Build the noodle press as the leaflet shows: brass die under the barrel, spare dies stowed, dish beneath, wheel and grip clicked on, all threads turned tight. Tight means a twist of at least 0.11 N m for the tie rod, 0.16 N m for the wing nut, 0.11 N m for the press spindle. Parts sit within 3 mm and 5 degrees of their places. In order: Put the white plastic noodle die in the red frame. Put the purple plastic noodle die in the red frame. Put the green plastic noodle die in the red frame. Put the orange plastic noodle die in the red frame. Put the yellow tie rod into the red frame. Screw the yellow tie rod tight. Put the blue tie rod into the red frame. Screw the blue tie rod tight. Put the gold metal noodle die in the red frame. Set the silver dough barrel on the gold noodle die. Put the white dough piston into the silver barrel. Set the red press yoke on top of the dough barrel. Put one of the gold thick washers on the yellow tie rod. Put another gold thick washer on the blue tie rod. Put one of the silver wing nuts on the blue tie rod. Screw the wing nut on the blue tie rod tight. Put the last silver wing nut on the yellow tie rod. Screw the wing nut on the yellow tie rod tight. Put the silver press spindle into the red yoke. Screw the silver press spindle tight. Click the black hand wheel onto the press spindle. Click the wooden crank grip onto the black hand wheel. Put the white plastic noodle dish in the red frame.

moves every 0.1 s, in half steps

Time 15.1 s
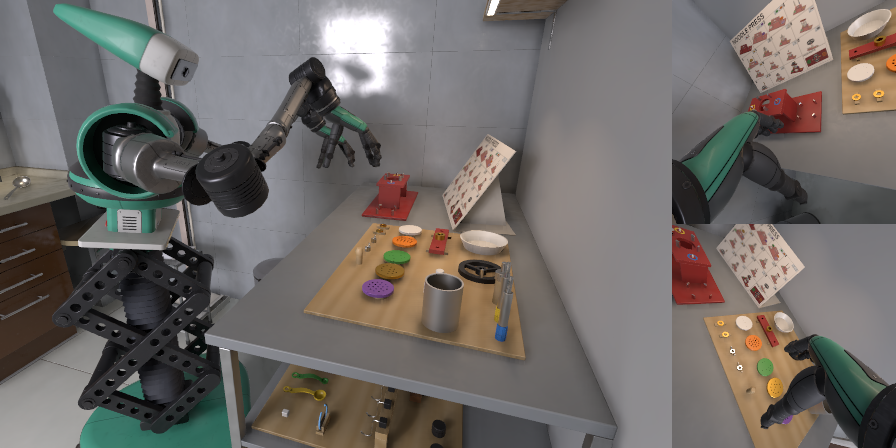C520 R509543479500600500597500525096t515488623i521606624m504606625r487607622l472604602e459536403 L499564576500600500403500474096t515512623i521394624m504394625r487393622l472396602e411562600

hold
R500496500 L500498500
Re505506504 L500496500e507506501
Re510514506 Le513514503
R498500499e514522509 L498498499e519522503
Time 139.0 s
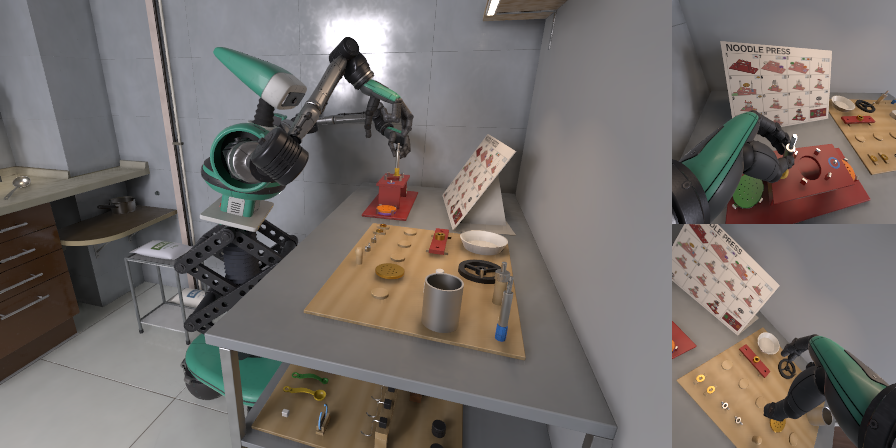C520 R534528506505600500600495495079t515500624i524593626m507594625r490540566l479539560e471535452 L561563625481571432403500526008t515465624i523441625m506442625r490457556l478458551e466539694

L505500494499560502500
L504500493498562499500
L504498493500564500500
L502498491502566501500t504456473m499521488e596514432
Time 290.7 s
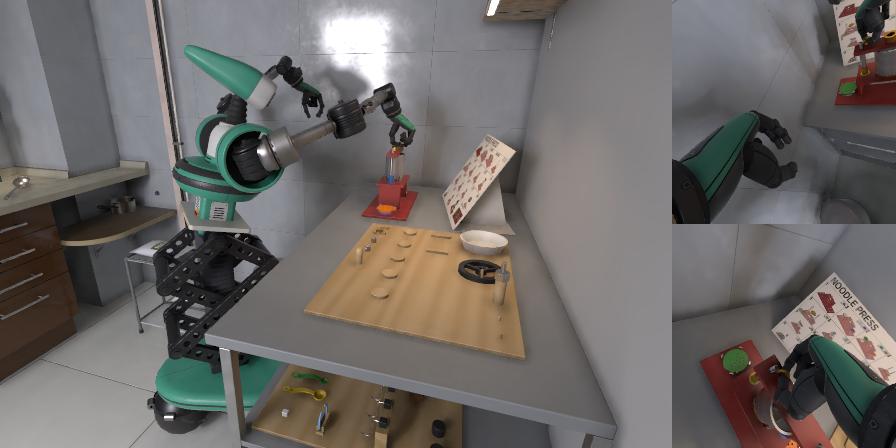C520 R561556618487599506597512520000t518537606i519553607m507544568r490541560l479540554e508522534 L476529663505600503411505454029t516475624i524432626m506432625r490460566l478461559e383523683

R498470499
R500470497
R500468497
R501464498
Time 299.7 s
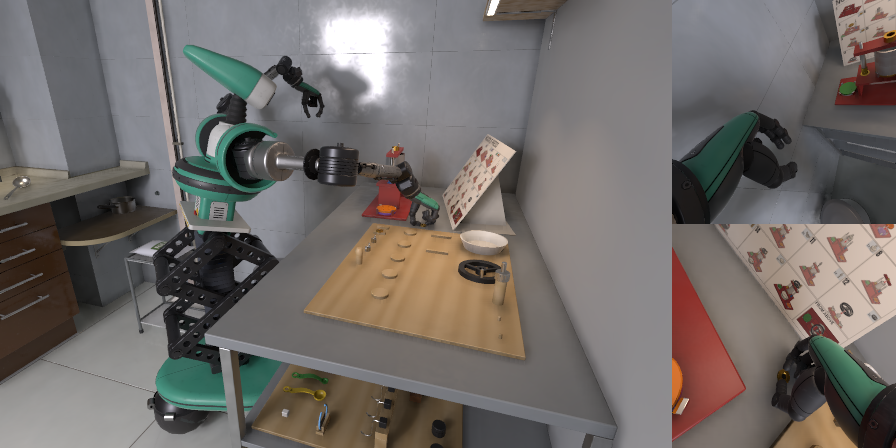C520 R574611549500600500598500522007t518531607i518561608m507544566r490540559l479541553e502545475 L475528663505600503411505454029t516475624i524432626m506432625r490460566l478461559e383522683

R500488500
R500478500
R500470500i501495497r499501499
R499460504
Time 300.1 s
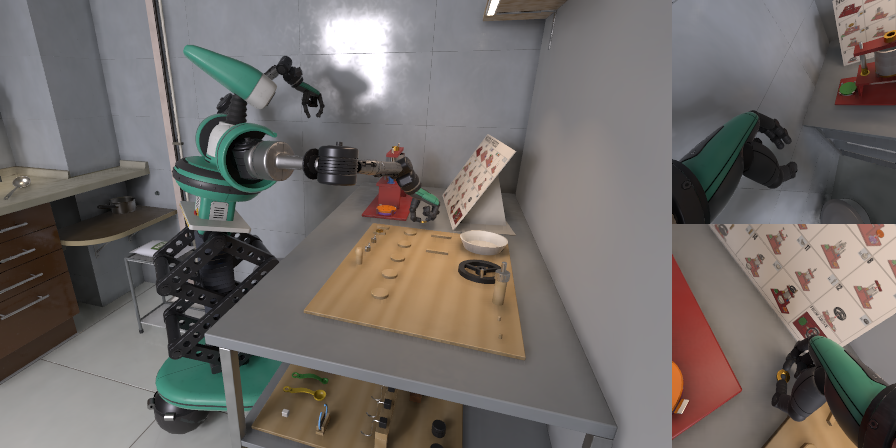C520 R574607548500600500598500522008t518531607i519561608m507545565r490542558l478541553e502544474 L475528663505600503411505454029t516475624i524432626m506432625r490460566l478461559e383522683

R498444509
R494430526
R490422552
R486420569
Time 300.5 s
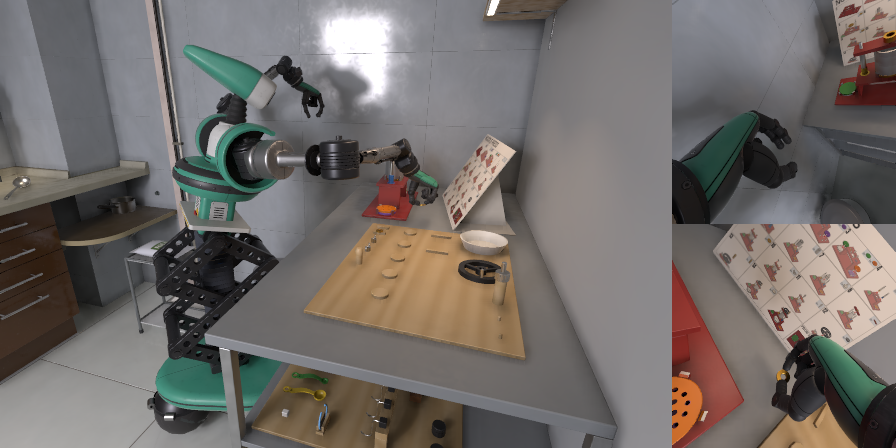C520 R573593556500600500598500522008t518530607i519561608m507545565r490542558l478541552e503541476 L475528663505600503411505454029t516475624i524432626m506432625r490460566l478461559e383522683

R485418577
R487418575
R487418575e521458559
R485418577e515456563
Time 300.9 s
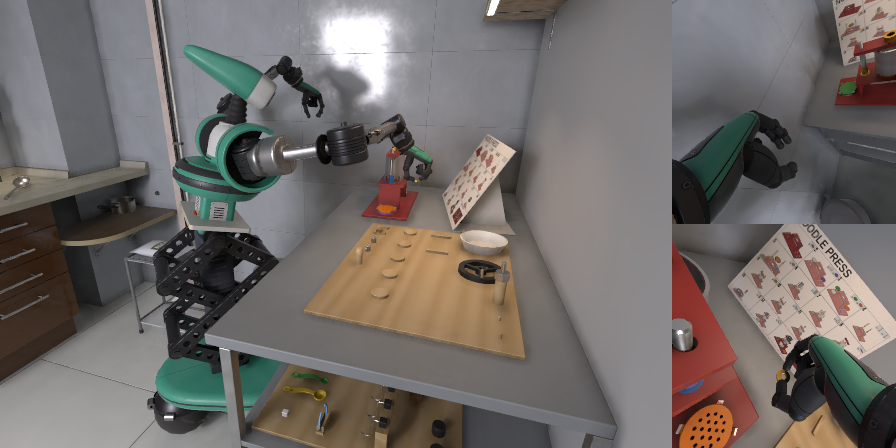C520 R570576572500600500598500522008t518530607i519561608m507545565r490542558l478541552e508533487 L476529663505600503411505454029t516475624i524432626m506432625r490460566l478461559e383522683

R484418575
R485420577
R485420577
R485420577
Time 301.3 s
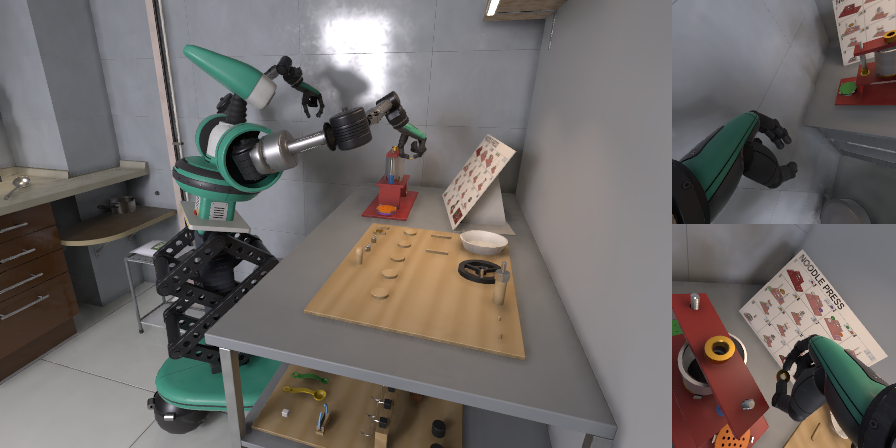C520 R567559587500600500598500522008t518530607i519561608m507545565r490542558l478541552e510525502 L476529663505600503411505454029t516475624i524432626m506432625r490460566l478461559e383522683

R484418575
R485418574
R485418577500500497500
R485420577
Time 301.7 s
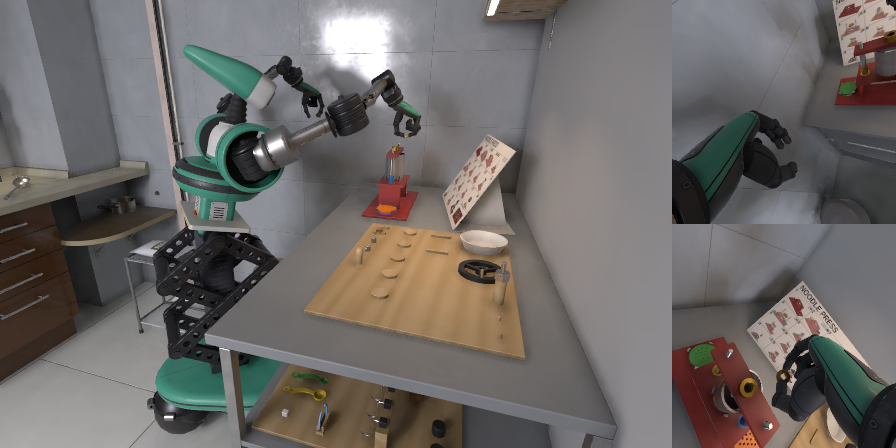C520 R564543603500600500598500522008t518530607i519561608m507545565r490542558l478541552e509518519 L475528663505600503411505454029t516475624i524432626m506432625r490460566l478461559e383522683

R484420578
R484440578
R483476582
R487522568
